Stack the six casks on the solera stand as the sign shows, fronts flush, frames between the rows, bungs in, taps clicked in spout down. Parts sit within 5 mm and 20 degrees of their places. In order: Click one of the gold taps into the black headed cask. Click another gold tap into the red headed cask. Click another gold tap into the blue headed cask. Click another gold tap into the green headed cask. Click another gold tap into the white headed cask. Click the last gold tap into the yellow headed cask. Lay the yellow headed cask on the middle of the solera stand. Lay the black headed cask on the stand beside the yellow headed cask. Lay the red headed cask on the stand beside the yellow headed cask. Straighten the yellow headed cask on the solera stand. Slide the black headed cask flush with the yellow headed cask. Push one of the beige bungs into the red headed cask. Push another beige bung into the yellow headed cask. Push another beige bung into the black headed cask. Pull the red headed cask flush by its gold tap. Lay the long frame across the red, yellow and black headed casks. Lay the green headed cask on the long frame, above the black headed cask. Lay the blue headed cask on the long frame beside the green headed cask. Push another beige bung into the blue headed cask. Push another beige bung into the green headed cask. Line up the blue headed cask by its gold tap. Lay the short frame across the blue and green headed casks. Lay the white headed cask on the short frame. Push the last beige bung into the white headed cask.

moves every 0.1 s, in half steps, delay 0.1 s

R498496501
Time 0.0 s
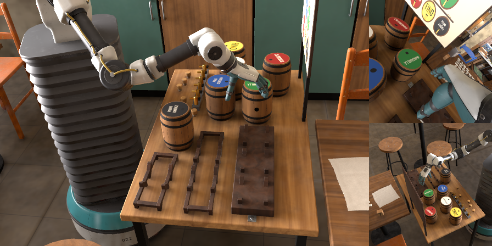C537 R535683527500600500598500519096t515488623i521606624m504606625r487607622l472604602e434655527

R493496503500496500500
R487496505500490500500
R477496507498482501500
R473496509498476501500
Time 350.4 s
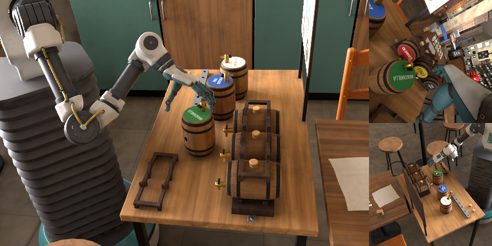C537 R489675500500589455600496492096t515478618i521615619m504616620r488616616l472613596e411669480

R486496478464476508500
R486496478464478508500
R487498479464478508500
R487496479464478508500
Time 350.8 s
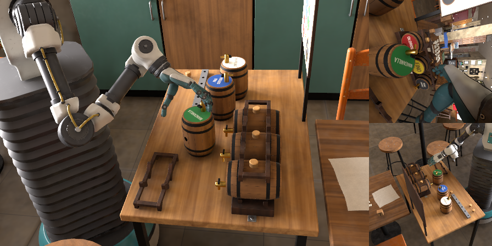C537 R487674494505575434599502510096t515478618i521615619m504616620r488616616l472613596e406670478

R487496479464478508500
R488496481464476508500
R489498483464478508500
R489498483463478509500
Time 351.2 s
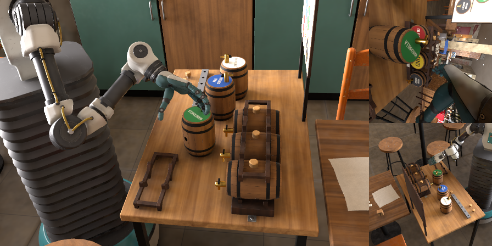C537 R485673490512560421597511523096t515478618i521615619m504616620r488616616l472613596e402670476

R489500485463480509500
R489500485463480509500
R490502487463480509500
R493502488463480509500
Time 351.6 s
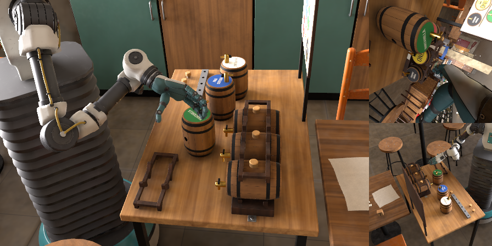C537 R483673486521540411592523531096t515478618i521615619m504616620r488616616l472613596e396670474

R494504490463480509500
R492504490463482509500
R492504490461482510500
R492504492460482508500
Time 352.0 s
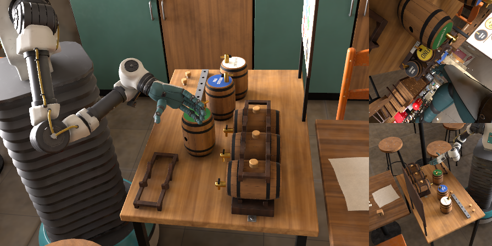C537 R482673483532515406585538535096t515478618i521615619m504616620r488616616l472613596e388669472

R493504494460482508500
R493506494461482510500
R494506496463484509500
R494506496463484509500
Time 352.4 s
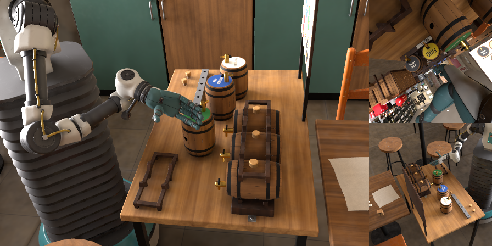C537 R481674481541496409579551534096t515478618i521615619m504616620r488616616l472613596e383668471

R495506498461484510500
R495506498460484508500
R496506500462486507500
R498504501476490506500
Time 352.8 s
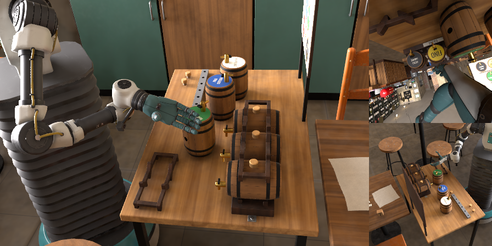C537 R481674481551476418573563527096t515478618i521615619m504616620r488616616l472613596e378666469

hold
hold
hold
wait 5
R501502502484494502500
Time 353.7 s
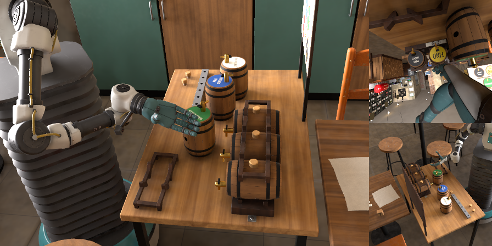C537 R481675481554471421571566525096t515478618i521615619m504616620r488616616l472613596e377665468

R498506501470490506500
R496508500460486508500
R496506502460486508500
R496508502458484509500
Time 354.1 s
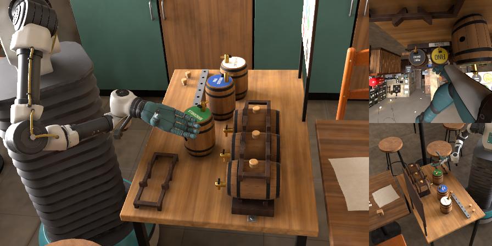C537 R480676481560459432567572516096t515478618i521615619m504616620r488616616l472613596e375663466

R497508503458486509500
R497508503460486508500
R497508503460486508500
R497508503461486510500
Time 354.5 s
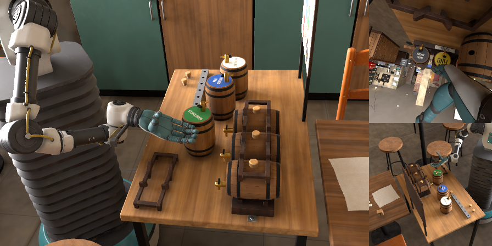C537 R480677481568447448563578503096t515478618i521615619m504616620r488616616l472613596e374661464

R497508503460486508500
R498508505460486508500
R498510505460486508500
R498508505460486508500
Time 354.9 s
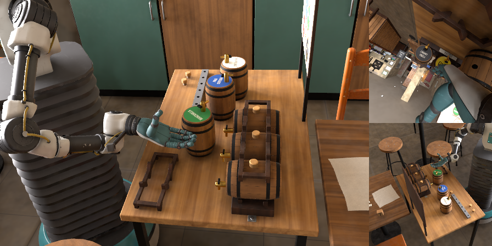C537 R480679483575440473559580486096t515478618i521615619m504616620r488616616l472613596e374656459

R500508504459486506500
R500508506459486506500
R500510506459486506500
R499510507460486508500
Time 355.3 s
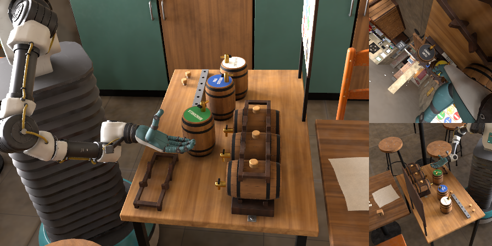C537 R479681484579439497558576470096t515478618i521615619m504616620r488616616l472613596e376651456

R499510507459486506500
R500510506459486506500
R501510508459486506500
R501510508459486506500
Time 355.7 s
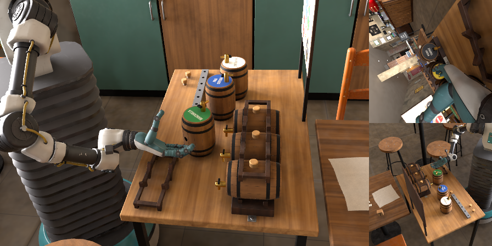C537 R479683486581444518558570458096t515478618i521615619m504616620r488616616l472613596e378648454

R501508508459486506500
R500508506459486506500
R500510506459486506500
R500510506458486504500
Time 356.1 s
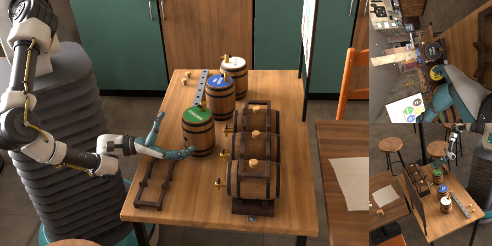C537 R479686488580456542560557444096t515478618i521615619m504616620r488616616l472613596e382642450

R501510508458486504500
R505510511458486504500
R506512515461484505500
R507514517461484505500
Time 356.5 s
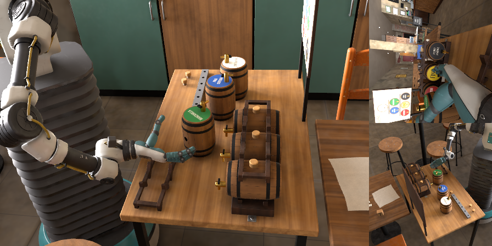C537 R479689489576470557564544437096t515478618i521615619m504616620r488616616l472613596e385638448

R505514517460484504500
R504512516458484504500
R504512509458484504500
R502510504460486504500
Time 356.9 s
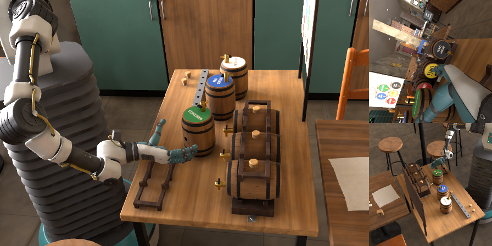C537 R480693493569492572571527435096t515478618i521615619m504616620r488616616l472613596e391633446

R497508499460486502500
R496506500460484502500
R496508502460484504500
R501510508464484502500
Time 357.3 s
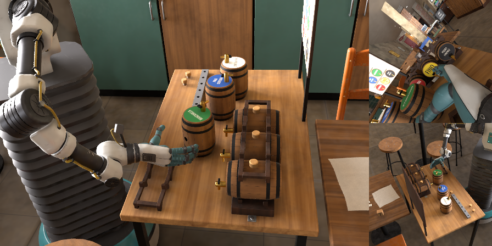C537 R479696493563511577576512437096t515478618i521615619m504616620r488616616l472613596e396627445

R509512516468486502500
R519514531477490501500
R525514539
R520508533496498500500
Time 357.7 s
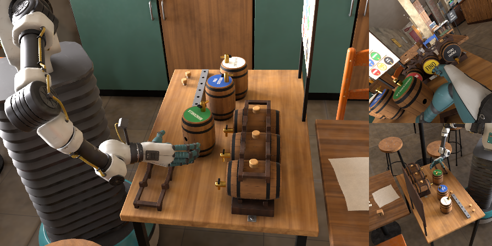C537 R481700496555529579582500443096t515478618i521615619m504616620r488616616l472613596e399627445

hold
hold
R501498502
R501498502
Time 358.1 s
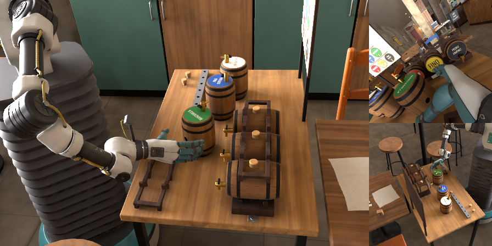C537 R483701499554529579582499443096t515478618i521615619m504616620r488616616l472613596e398630446

hold
R507502512500502500500
R522508532501502502500
R533514547501502502500
R534516551
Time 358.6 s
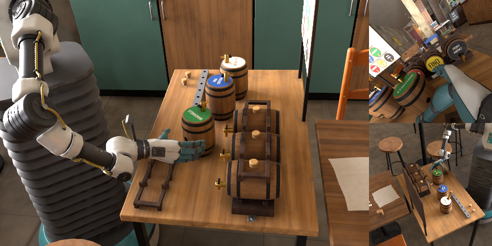C537 R484702501555529578582500443096t515478618i521615619m504616620r488616616l472613596e396634447

R533516549
R533516549
R531512543
R522510532
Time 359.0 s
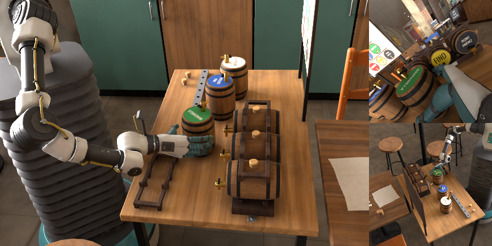C537 R492706512555529578582500443096t515478618i521615619m504616620r488616616l472613596e392651455

R513504521
hold
hold
hold
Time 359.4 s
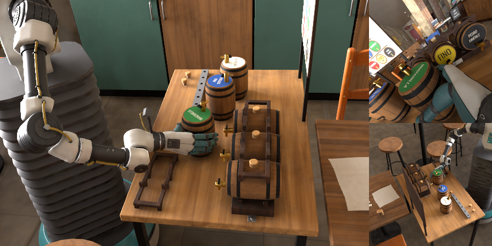C537 R494708515555530578582500443096t515478618i521615619m504616620r488616616l472613596e392654457

Rt500505502i500495503m500495503r500495503l500495503
hold
Ri500495503m500494503l500496503
Rt500497498i500496502m500495503r500496503l500495504
Rt500497498i501500500m500495503r500496503
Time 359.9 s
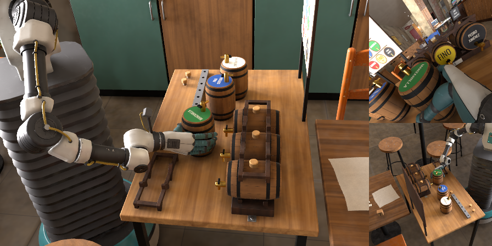C537 R494707515555530578582500442096t515482619i521612621m504610623r488611619l472608599e392654457

Rm500495502r500495502l500495503
Ri500501500m500494501r500493501l500496502
Rt500508503i499494502m500496500r500495500l500499501
Rt500531507i499482505m500490501r500495501
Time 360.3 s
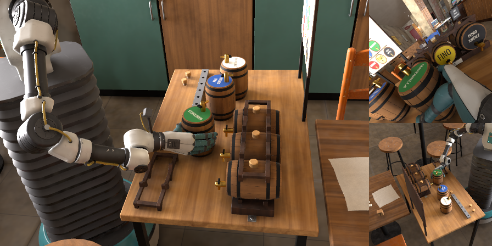C537 R494708515555530578582500443096t515479618i522612621m504607625r488607621l472602603e392654457

Rt502553504i499470505m500484501r500491502
Rt503558500i499469504m500480501r500488502
Rt502558498i499467504m500476500l500498501
Rr501487502
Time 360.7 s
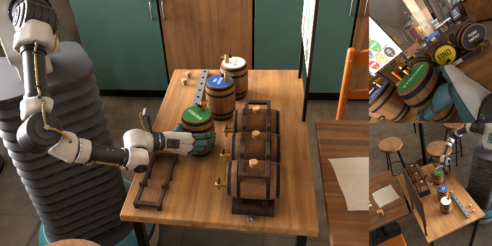C537 R494708515555530578582500443096t517486621i520606623m504605625r487605621l472602603e392654457

Rt500558497
Rt499558497
hold
Rt498557497i500467505r501487502
hold
Rt497557497i501466505r501486503
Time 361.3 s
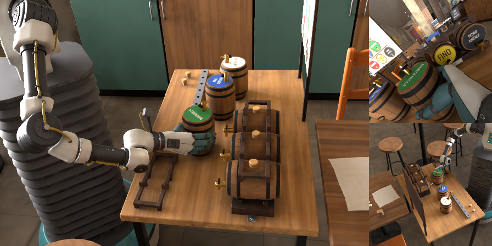C537 R494707515555530578582500443096t518487622i520607623m504606625r487605621l472601604e392654457

hold
Rt496556497i500464505m501474500
hold
hold
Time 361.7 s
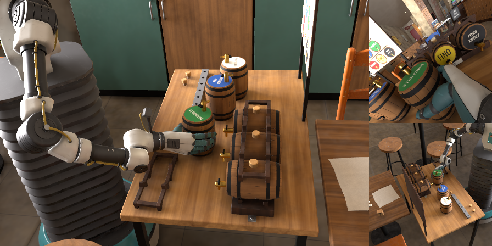C537 R494707515555529578582500443096t516487622i521608622m504606625r487606621l472601604e392654457

R501472502t496555497
R501448502
R502428504
R500430504t501553497i500464505r502484503l500502499
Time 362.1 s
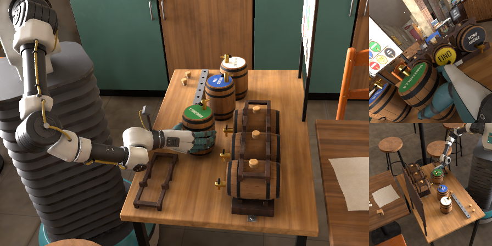C537 R494704514555530578582500443096t512489622i520608623m503607625r487607621l472601604e392650455

R500450504
Rl499500500
Rt503553497l500499500
hold
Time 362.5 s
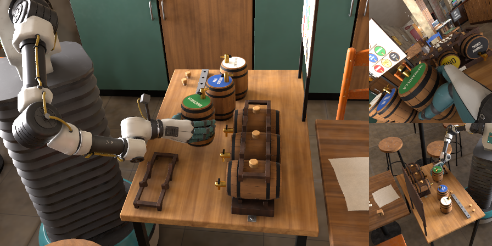C537 R494695515555530578582500443096t511488622i521607623m504606625r487607621l471602603e396642451

R499494503t504552497m501473500r501484503l501501499
R500490500504504500500l500503499
R502484495513510501500t504552498
R504478490522516502500
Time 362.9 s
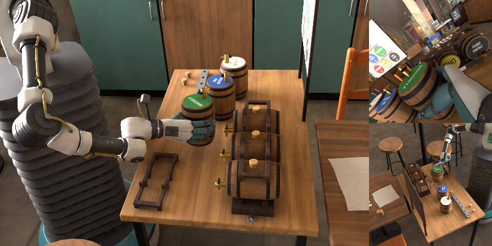C537 R494694514556529578581502441096t513489622i521608623m504606625r487607621l472604602e395642451

R505472485529522501500t503551498l500498501
R508468482531524502500
R508468482534526503500
R508468484534526503500
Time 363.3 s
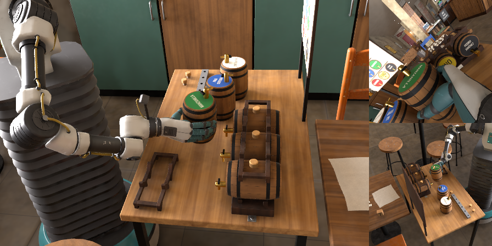C537 R496690511565517574573513433096t515488622i521608623m504606625r487607621l472603603e394643451

R508468484534526503500
R511468485534526503500
R511468485533524501500
R511470485535526501500
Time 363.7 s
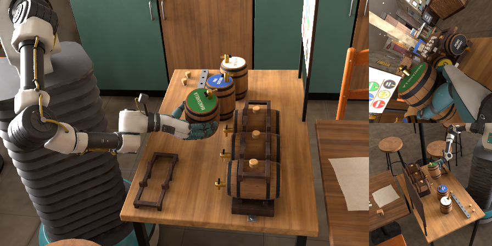C537 R498684507577503564560531426096t515488622i521608623m503606625r487606621l472603603e392644451

R511470485535526501500t501551498i499463504m501473500r501484503l500501499
R509472485535526501500
R512470486533526501500
R512472488533526501500
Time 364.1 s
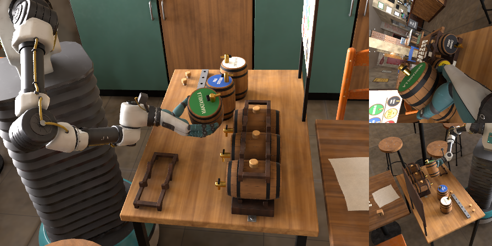C537 R501678502588490547545551427096t516487622i520608623m503606625r486606621l472603602e390649454

R512472488534526503500
R512474488534524503500
R514472488534524503500
R514474488533526501500
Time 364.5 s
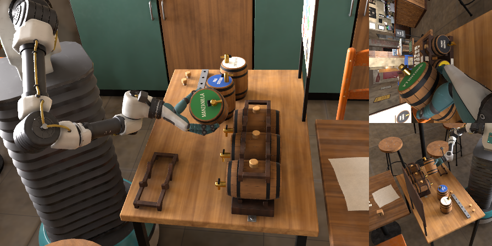C537 R503674499594484531533566433096t517488622i520608622m503606625r486606621l472604602e391652456

R515474489533526501500t498551498m502472500r502483503l500501500
R515476489534526503500
R518476490532526504500
R518476490532526504500t497552498l500498501
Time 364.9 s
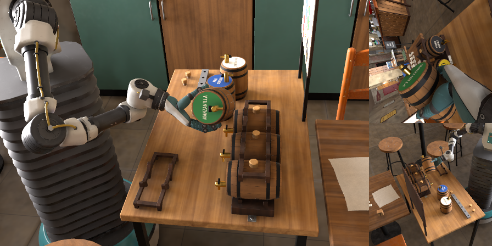C537 R507670495598482508520582446096t516487622i520608622m503607625r487606621l472605602e395657460

R518480490532526504500
R520480490535526505500
R520482490533526506500
R522482491533526506500r502483503l500501499
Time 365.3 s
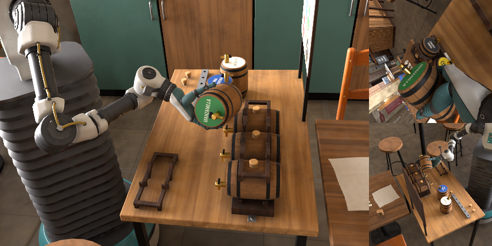C537 R510667491598486487508593464096t516487623i520609622m503607625r487607621l472603603e402659464

R522486491533526506500
R522486491531526507500
R521486489531526507500
R521486489531528507500r502484503l500501500
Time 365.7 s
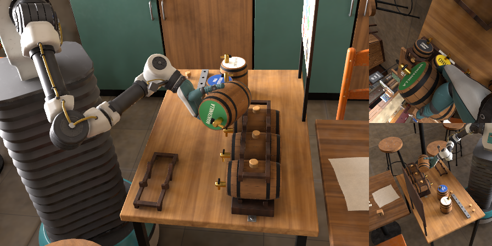C537 R515666488595496468499599484096t517487623i520609622m504608625r487607621l472604602e410661468

R521486489531528507500
R522486491532526508500
R522486491532526508500t496552497i500461505l500498501
R521486489532526508500
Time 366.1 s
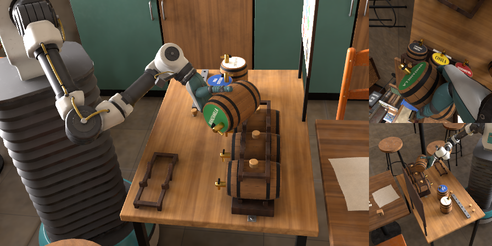C537 R518665485588508453493600503096t517488623i520609622m504608625r487607621l472605602e417660471

R520488490532528508500
R519486488532526508500
R519486488532526508500l500501499
R519484488530526509500
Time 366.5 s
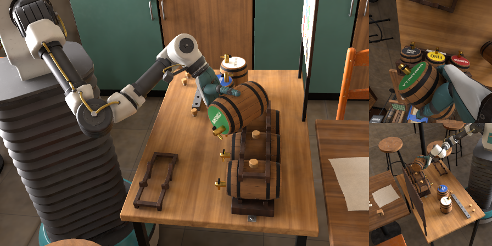C537 R523664482576527441489595529096t516488623i521609622m504608626r487607621l472603603e428655473

R517486489532526508500
R515486489532526508500
R514486488532526508500
R514486488532526508500
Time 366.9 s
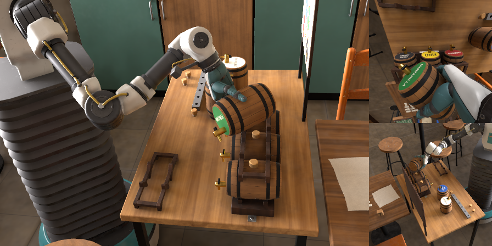C537 R526663479565542436490588547096t517487623i521609622m504608626r488607621l472604602e433651475

R512486488532526508500
R512486488532526508500
R512484486532526510500
R510486487532524510500
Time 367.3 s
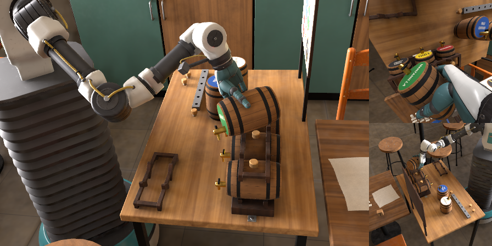C537 R529663477550559437494575566096t517487623i521609622m504608626r488607621l472604602e439646476

R507488486532524508500
R507490486531524507500
R507490486533526506500
R505488487534526508500
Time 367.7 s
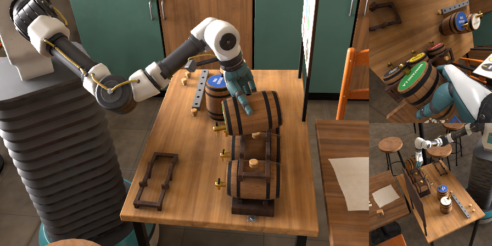C537 R531662474536575445502558581096t517487623i521609622m504608626r488607621l472604602e443640477

R505482485534526508500
R503484486529522507500
R502492488526520504500
R498514494519514503500
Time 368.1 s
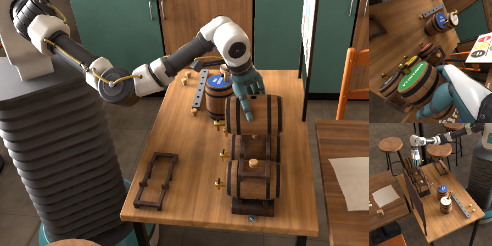C537 R532662471521589459515538591096t516487623i521609622m504608626r488607621l472604602e447634477

R497532497
R494536500
R494518502500500500500
R495500504
